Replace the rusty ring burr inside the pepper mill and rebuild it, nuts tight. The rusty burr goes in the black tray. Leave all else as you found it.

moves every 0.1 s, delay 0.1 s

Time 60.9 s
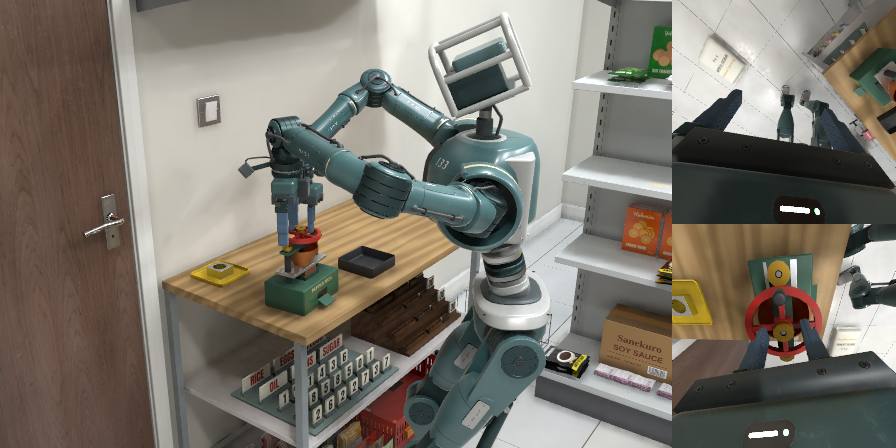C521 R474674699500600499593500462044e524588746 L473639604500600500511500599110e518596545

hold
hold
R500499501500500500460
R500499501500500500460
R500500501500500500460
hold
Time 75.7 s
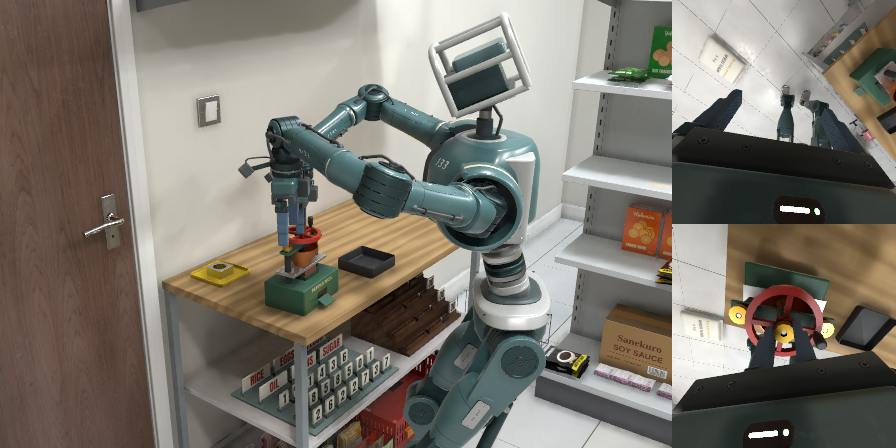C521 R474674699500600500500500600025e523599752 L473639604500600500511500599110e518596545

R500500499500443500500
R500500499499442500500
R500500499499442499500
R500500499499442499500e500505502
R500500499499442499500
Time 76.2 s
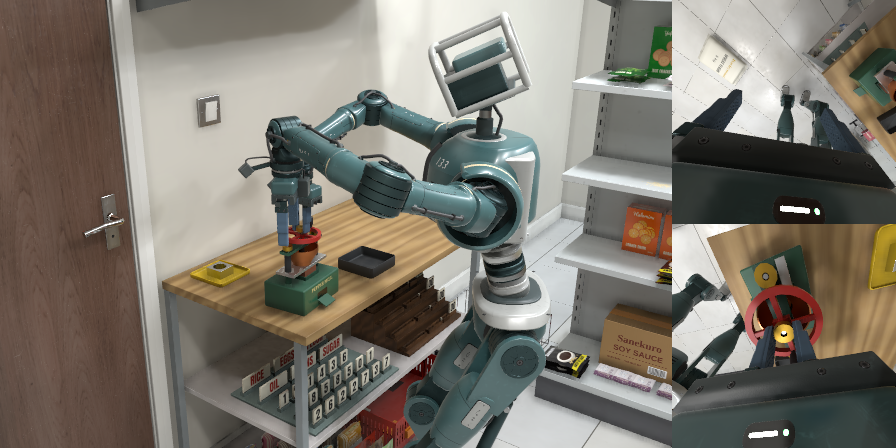C521 R474674699500600500414500550025e522603754 L473639604500600500511500599110e518596545

R500500499499442499500
R501500499499442499500
R501500499499442499500
R501500499499442499500e500504501
R501500499499442499500
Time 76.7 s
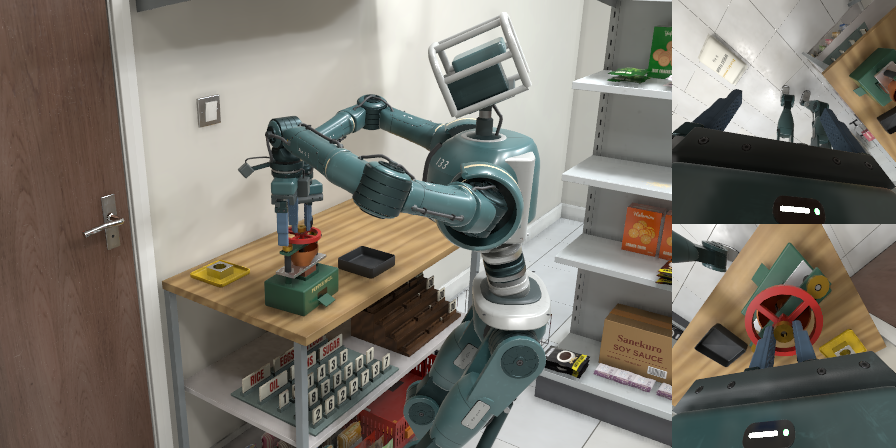C521 R474674699500600500413500450025e522607755 L473639604500600500511500599110e518596545

R501500499500442499500
R501500499500443499500
R501500499500442499500e499503500
R501500499500442499500
R501500499500442499500
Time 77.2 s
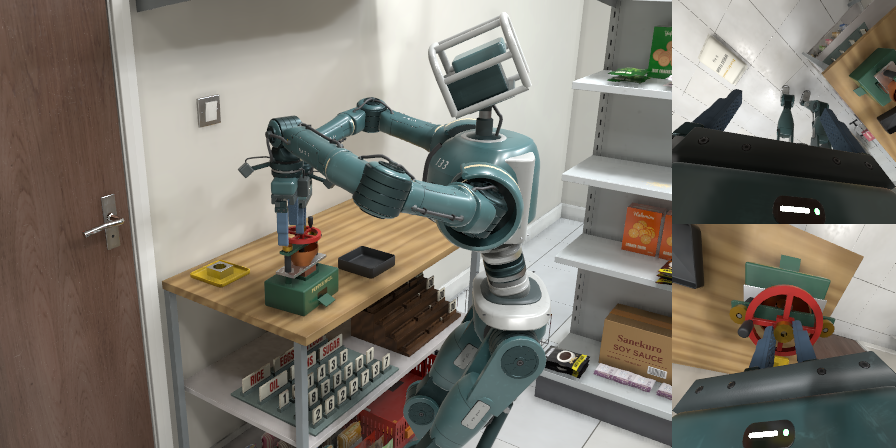C521 R474674699500600500499500400025e522609755 L473639604500600500511500599110e518596545

R501500499499446499500
R501500499500465499500
R501500499500487499500
hold
hold
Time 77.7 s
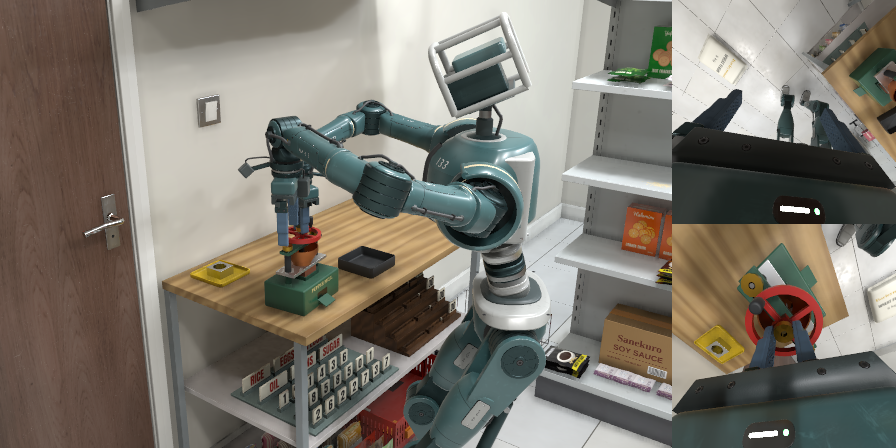C521 R474674699500600500558500418025e522611756 L473639604500600500511500599110e518596545

R501500499500501499512
R501500499500506499500
R500500500500525500500e500496499
R500500500500543500500
R500500500500552500500
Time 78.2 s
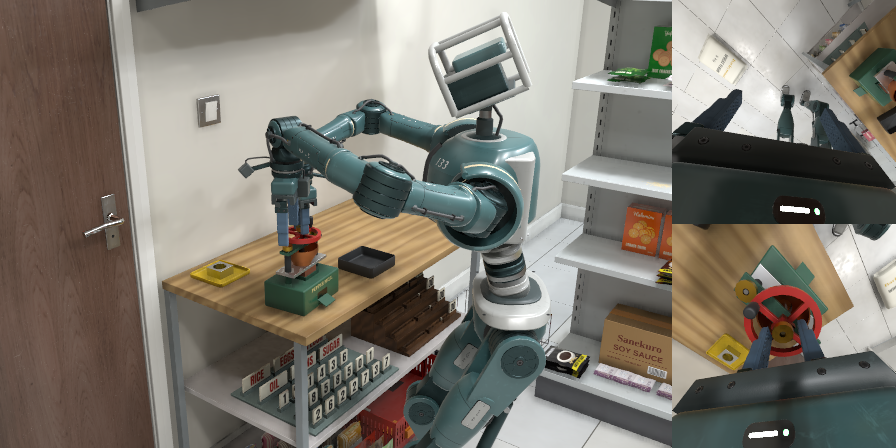C521 R474674699500600500536500407037e522610755 L473639604500600500511500599110e518596545

R500500500500554500500e501496500
R500500501500554500500
R500500500500554500500
R500500500500554500500e500493498
R500500500501554500500
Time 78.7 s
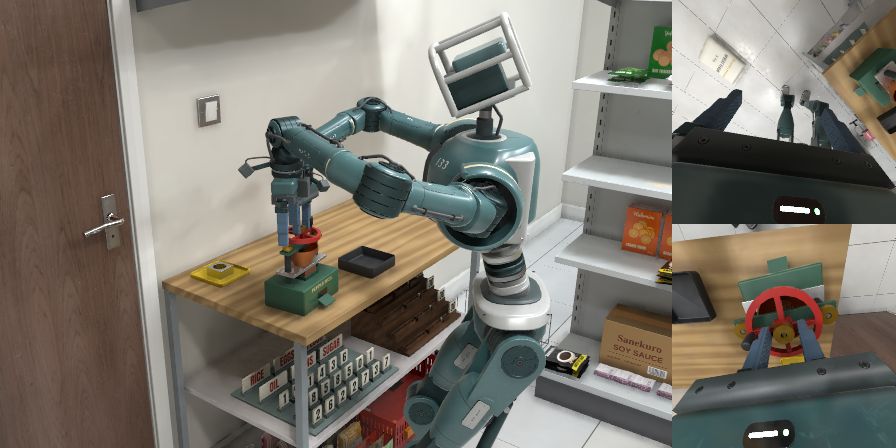C521 R474674699500600499444500417037e522608755 L473639604500600500511500599110e518596545

R500500500501554500500
R500500500500554500500
R499500500500554501500e502492499
R500500501500554500500
R500500500500554500500
